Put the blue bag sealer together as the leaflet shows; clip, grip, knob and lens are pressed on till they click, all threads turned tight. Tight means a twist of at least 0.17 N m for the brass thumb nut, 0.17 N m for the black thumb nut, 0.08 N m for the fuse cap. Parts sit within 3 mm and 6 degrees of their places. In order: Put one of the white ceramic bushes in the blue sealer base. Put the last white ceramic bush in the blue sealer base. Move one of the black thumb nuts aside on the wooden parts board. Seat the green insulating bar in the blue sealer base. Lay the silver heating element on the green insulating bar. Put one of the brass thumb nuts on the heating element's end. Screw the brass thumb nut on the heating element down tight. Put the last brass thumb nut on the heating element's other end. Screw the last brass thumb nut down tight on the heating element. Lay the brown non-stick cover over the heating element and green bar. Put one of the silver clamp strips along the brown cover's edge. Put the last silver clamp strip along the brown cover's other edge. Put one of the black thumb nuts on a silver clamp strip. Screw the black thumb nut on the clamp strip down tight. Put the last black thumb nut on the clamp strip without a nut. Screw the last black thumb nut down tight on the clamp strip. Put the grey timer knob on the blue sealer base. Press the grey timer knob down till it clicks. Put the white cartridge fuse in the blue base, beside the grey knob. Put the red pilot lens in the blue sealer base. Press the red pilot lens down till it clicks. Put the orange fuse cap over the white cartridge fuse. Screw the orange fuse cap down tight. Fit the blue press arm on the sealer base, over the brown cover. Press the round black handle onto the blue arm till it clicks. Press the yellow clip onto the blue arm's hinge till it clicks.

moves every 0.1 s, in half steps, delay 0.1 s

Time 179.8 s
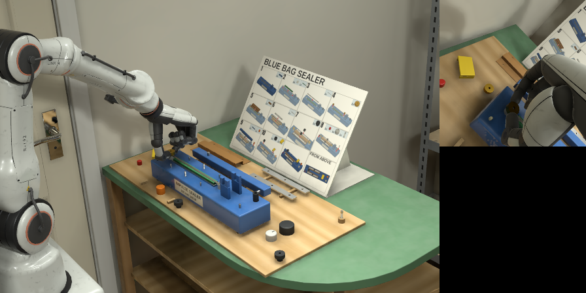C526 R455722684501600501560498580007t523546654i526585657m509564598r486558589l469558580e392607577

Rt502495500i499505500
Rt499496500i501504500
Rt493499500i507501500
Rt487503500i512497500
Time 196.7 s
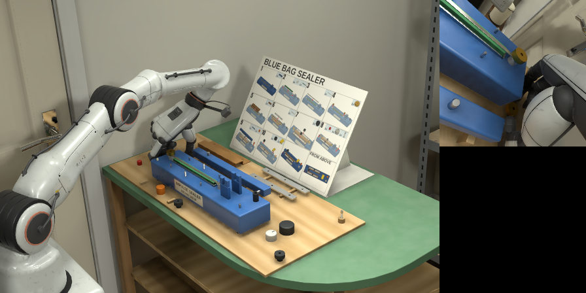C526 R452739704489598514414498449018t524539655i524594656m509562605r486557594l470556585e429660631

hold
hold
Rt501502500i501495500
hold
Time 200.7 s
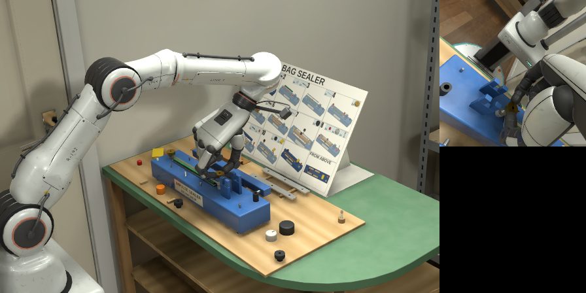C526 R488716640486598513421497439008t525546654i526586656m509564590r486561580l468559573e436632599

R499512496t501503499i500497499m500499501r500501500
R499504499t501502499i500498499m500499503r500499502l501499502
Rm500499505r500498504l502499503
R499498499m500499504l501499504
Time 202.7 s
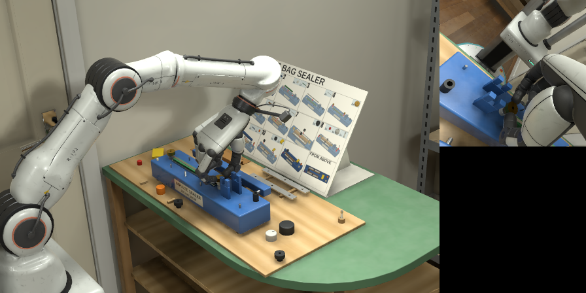C526 R488719640487598512422497438008t525545655i525586656m509562595r486559585l469558577e436633600

R499502499
hold
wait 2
R499500499
R499502499
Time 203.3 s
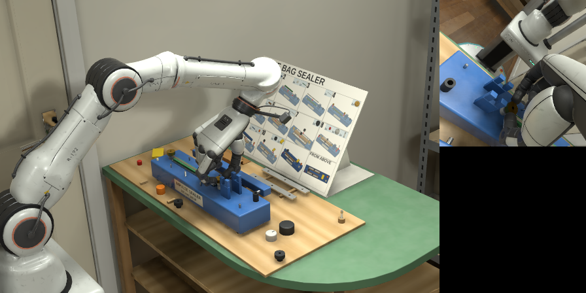C526 R488719640487598512422497438008t525545655i525586656m509562595r486559585l469558577e436633600

R499504499
hold
R499500499
hold
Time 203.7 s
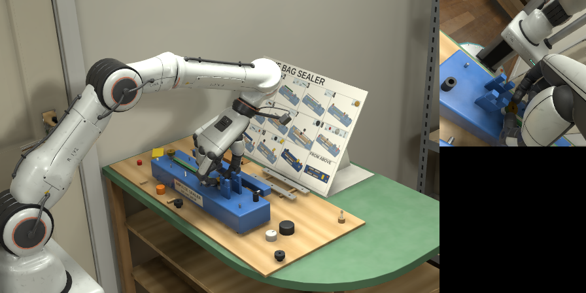C526 R488720640487598512422497438009t525544656i525587657m509562595r486559585l469558577e436633600

hold
Rt500501499i500499499
Rt500500501i500499500
Rt500499500i500501500
Rt500498500i500502500
R499500499t500497500i500503500
Rt500497500i499503500
Ri499503500m500500503r500499503l500499502
Rt500499499m500500506l501498504
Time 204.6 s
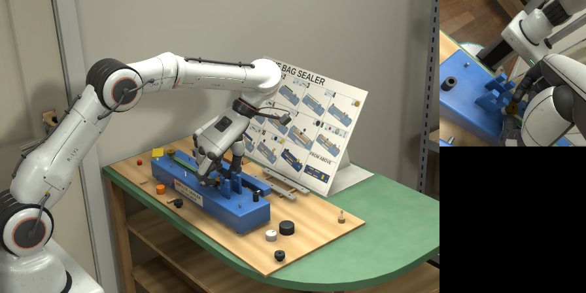C526 R488720640487598512422497438014t524541655i524591657m509562596r486558586l469557577e436633600

Ri500501500m500500507r500501505l501498505
Rm500500506r500500503
R499500499490500493500r500500503l501500503
R499506499476500481500m500500502r500499502l500500502
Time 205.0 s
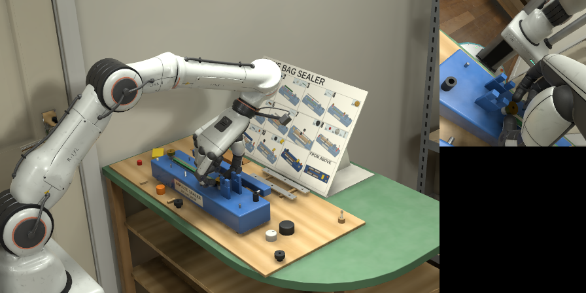C526 R488720640488599511422497438015t524541654i524592657m509562603r486558590l470555582e436633600

R497506500475500480500t500501500m500500502r500499502l500500502
Rr500499502
R500498497497500497500
hold
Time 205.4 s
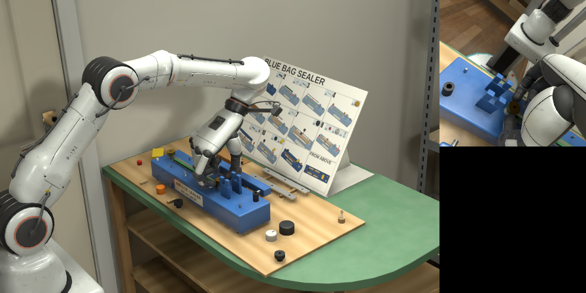C526 R488721640498600498421498438014t524542654i525592657m509562605r486557593l469555584e434633603

hold
Rt500504500i501495500
hold
Rt500504500i500495500
Rt500499500i500495500
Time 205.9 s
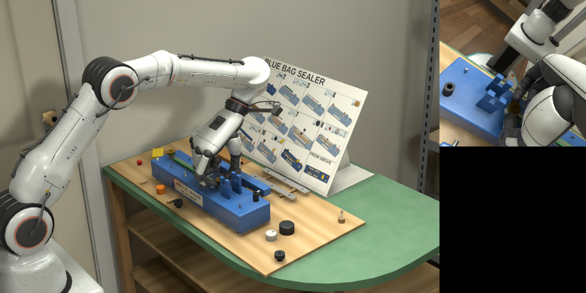C526 R488721640498600499421498438009t525545655i525588657m509562606r486557593l469555585e434633603

Rt500499499i500498499m500500499
R499500499t500502499i501497498m500500496r500501497l501501497
Rt500504498i501496497m500499495r500500496l501501496
Rm500500495r500500496
Rt500504499i500494498m500500495r500500496l501501496
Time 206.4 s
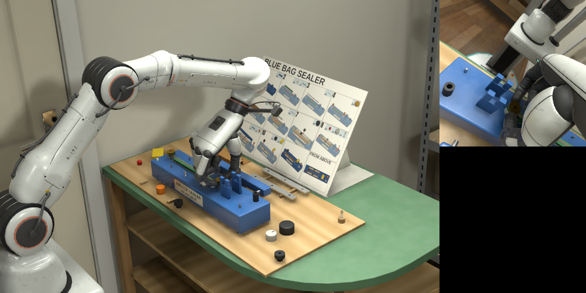C526 R488722640498600499421498438007t525545654i525586656m509561600r486557589l470556581e434633603

Rm500500495r499500496
Rm500500496r499501496l501501497
Ri501495498m500500496r500501496l500501497
Rm500500496r500501496l500501497
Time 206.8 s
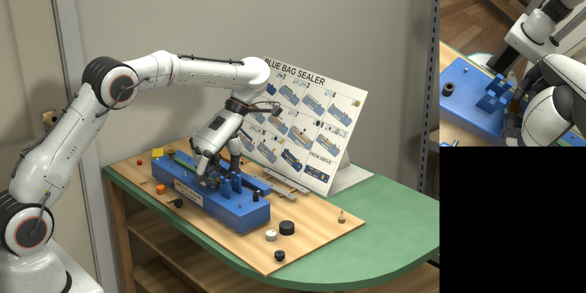C526 R488722640498600499421498438007t525545654i525586656m509561595r486558585l470558577e434633603

Rm500500496r500501496l500501497
hold
Rm500502498r499502498l500501497
hold
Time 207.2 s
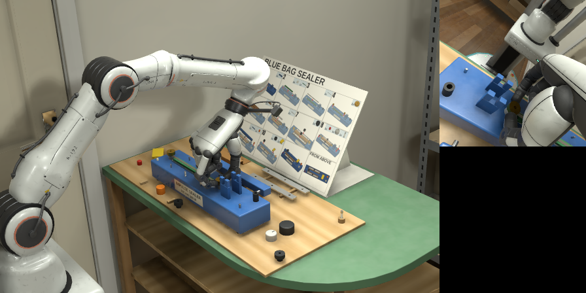C526 R488722640498600499421498438007t525545654i525586656m509562591r486559581l469559574e434633603

hold
Rm500501499r500502499
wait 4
Rt500502499i500498499m500500502r500499501l500500501
Rt500496500i500504500m500500503r500499503l500499502
Rt498495500i502505500m500499504r500499504l501499503
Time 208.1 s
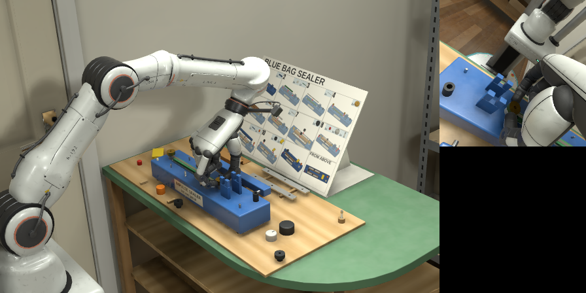C526 R488722640498600499421498438010t524545654i525587656m509564591r486561581l468559573e434633603

Rt493497500i507502500m500499504l501499503
Rt487502500i512498500r500500503
Rt485506500i513494500m500500502l501500502
Rt490507500i509493500m500500502r500500502
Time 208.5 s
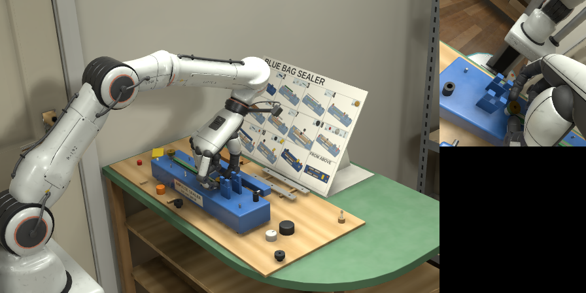C526 R488722640498600499421498438010t511544654i538587657m509563595r486560585l469558576e434633603

Rt497507499i502493499l500500502
Rt504508499i497492498m500500502r500499501
Rt506508499i495492498r500499501
Rt506505499i496495498
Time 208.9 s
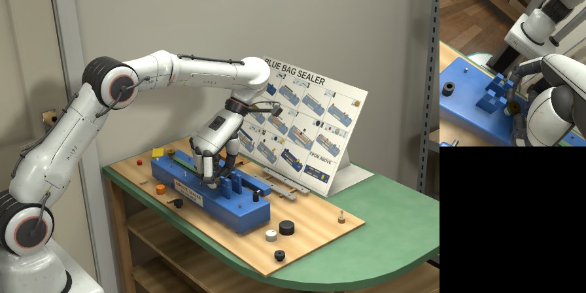C526 R488722640498600499421498438000t510552653i540580656m509563597r486560586l469558578e434633603

Rt506503499i496496498m500500501r500500501
Rt506502498i495497497
Rt508502498i495497497
Rt509502498i494497497l501499501
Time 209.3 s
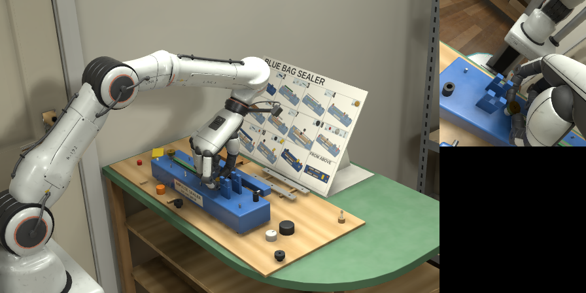C526 R488722640498600499421498438000t512551654i537582657m509563598r486559587l469558578e434633603

Rt510503498i494497497
Rt510503498i493496497r500500501
Rt509505498i494495497m500500501
Rt508506498
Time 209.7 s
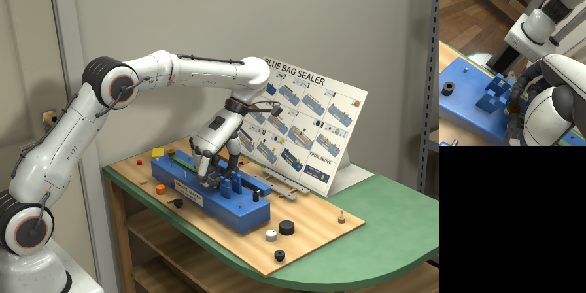C526 R488722640498600499421498438007t520546654i528586657m509563598r486559588l469557579e434633603

Rt504499500i498501500
Rt502496500i500504500
Rt500495500i500504500
Rt496497500i505502500
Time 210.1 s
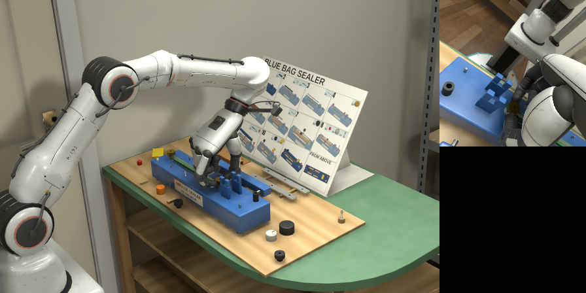C526 R488722640498600498421498438012t524543654i525589657m509563599r486559588l470557579e434633603

Rt489501500i510499500
Rt486505500i514495500
Rt487507500i511493500
Rt494507499i505493499
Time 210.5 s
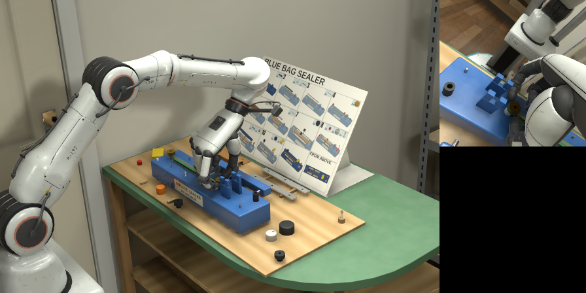C526 R488722640498600499421498438007t509546654i540586657m509563599r486559588l470557579e434633603

Rt501508499i498493498
Rt506509498i495492497
Rt507506499
Rt506504499i496495498
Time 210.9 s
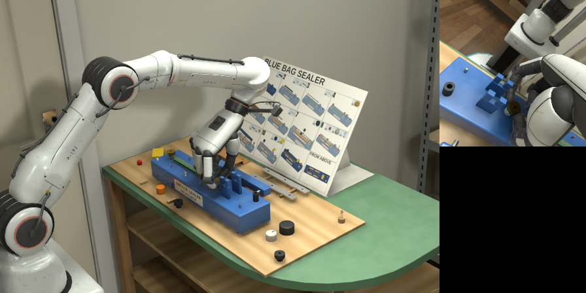C526 R488722640498600499421498438000t509552654i539581656m509563599r486559588l470557579e434633603

Rt506503499i495496498
Rt507503498i494496497
Rt509502498i494496497
Rt511502498i494496497
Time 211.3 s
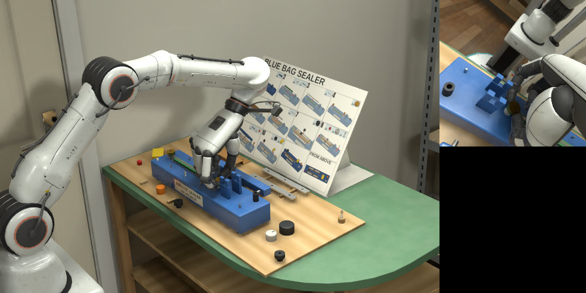C526 R488722640498600499421498438002t512550654i536583657m509563599r486559588l470557579e434633603

Rt511503498i494496497
Rt510505497i494495497
Ri495494497
Rt504499499i497500499
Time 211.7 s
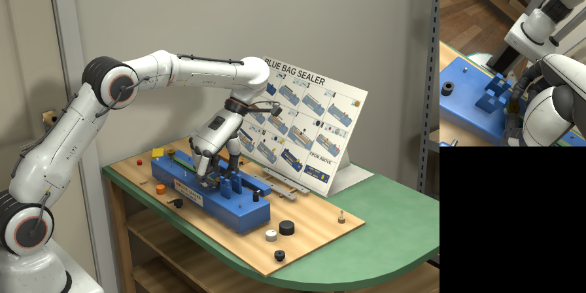C526 R488722640498600499421498438007t523546654i526586657m509563599r486559588l470557579e434633603

Rt502496500i499503500
Rt501495500i500504500
Rt498496500i503503500
Rt491499500i508500500
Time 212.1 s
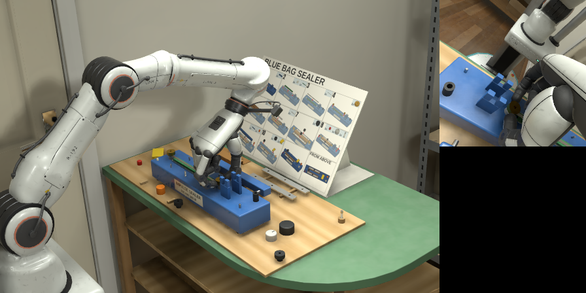C526 R488722640498600499421498438014t524542654i526590657m509563599r486559588l470557579e434633603

Rt486504500i513496500
Rt486507500i513494500
Rt491507500i507494499
Rt499507500i501493499
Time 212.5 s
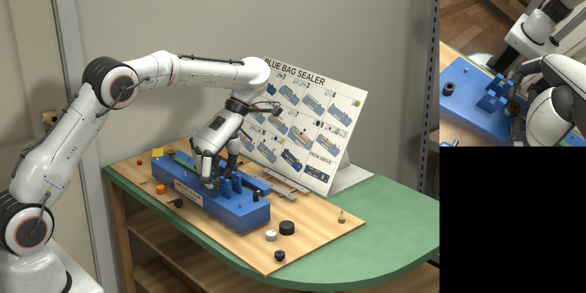C526 R488722640498600499421498438006t509546654i541585657m509563599r486559588l470557579e434633603

Rt504508499i496492498
Rt506508498i495492498
Rt506504499i496495498
Ri496496498
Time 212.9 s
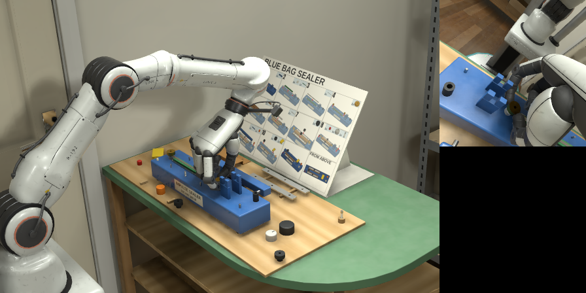C526 R488722640498600499421498438000t510552654i539580657m509563599r486559588l470557579e434633603

Rt507502498i495497497
Rt508502498i494497497
Rt509502498i493497497
Rt509503498i493497497
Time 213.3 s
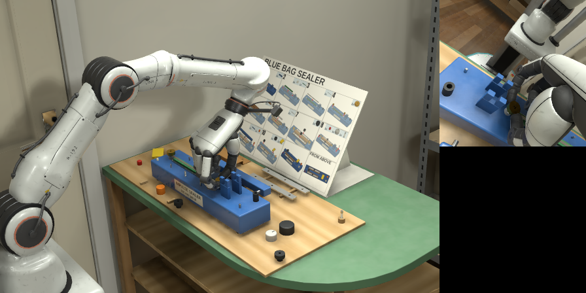C526 R488722640498600499421498438003t515549654i533583657m509563599r486559588l470557579e434633603

Rt509504497i494496497
Rt509505497i496495497
Ri498494497
Rt502498500i498502500
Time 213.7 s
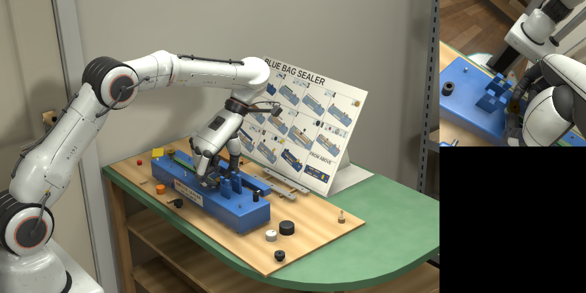C526 R488722640498600499421498438007t524546654i526586657m509563599r486559588l470557579e434633603

Rt501495500i499505500
Rt500495500i501505500
Rt495497500i506502500
Rt488502500i511498500
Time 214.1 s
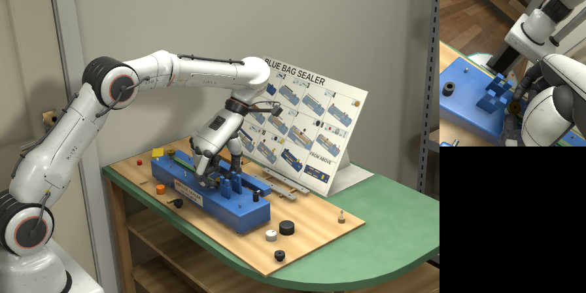C526 R488722640498600499421498438014t523541654i528591657m509563599r486559588l470557579e434633603

Rt485506500i514494500
Rt489508500i510493500
Rt496507499i504493499
Rt502507499i497493498
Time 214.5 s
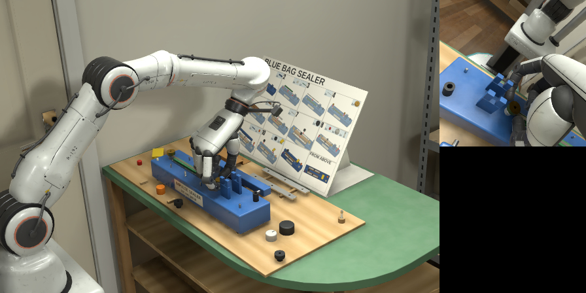C526 R488722640498600499421498438003t508549654i542583657m509563599r486559588l470557579e434633603

Rt506508498i495492497
Rt506505499i495494498
hold
Rt506502499i495496498
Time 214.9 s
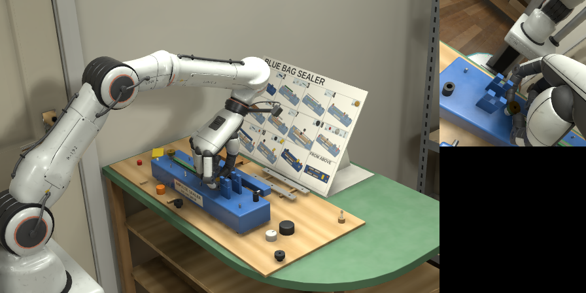C526 R488722640498600499421498438000t511552654i539580656m509563599r486559588l470557579e434633603

Rt508502499i495497498
Rt509502498i494497497
Rt510502498i494497497
Rt510503498i494496497
